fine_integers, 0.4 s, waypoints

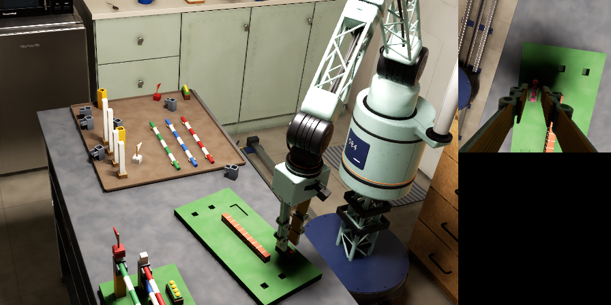R 702 448 84, 1 0 -100, 98 21 0, 30. Base. Camera 1380 1344 1122, -38 -72 -58, -91 41 9
70200,44814,8350,19692,24411,31,2983,0,0,0

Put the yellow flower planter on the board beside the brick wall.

69314,29869,10386,20230,24019,-4,2982,-2,6,-2
